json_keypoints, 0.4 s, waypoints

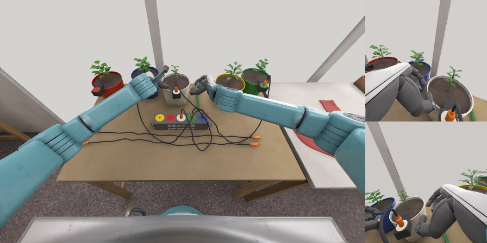R 626 -45 182, 38 74 -56, 91 -42 6, 15, tips 18 26 106, 17 68 107, 6 43 73. L 657 90 177, 49 -51 -71, -73 -69 0, 10, tips 17 -29 106, 18 -65 107, 6 -43 74. Base. Head 0 54. Camera 134 0 593, 59 0 -81, 0 -100 0
{"right": {"points": [580.7, -133.3, 249.9, 610.1, -37.7, 181.3, 642.0, -52.4, 183.5], "thumb": [17.5, 25.5, 106.3], "index": [17.1, 68.1, 107.4], "middle": [6.4, 43.4, 73.5]}, "left": {"points": [598.0, 151.0, 261.9, 645.8, 79.3, 177.0, 667.5, 99.9, 177.1], "thumb": [17.4, -29.0, 106.2], "index": [17.5, -65.0, 107.5], "middle": [6.1, -43.1, 73.7]}, "base": [0.0, 0.0, 0.000], "head": [0.000, 0.941]}

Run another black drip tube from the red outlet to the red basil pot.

{"right": {"points": [581.1, -137.4, 250.0, 609.7, -41.6, 181.3, 642.5, -56.6, 183.5], "thumb": [17.7, 25.6, 106.3], "index": [17.3, 68.7, 107.6]}, "left": {"points": [594.3, 151.1, 262.0, 641.7, 79.3, 177.1, 663.6, 99.9, 177.1], "thumb": [17.4, -29.2, 106.2], "index": [17.3, -64.7, 107.5], "middle": [5.7, -43.3, 73.6]}, "base": [0.1, -0.7, 0.000]}
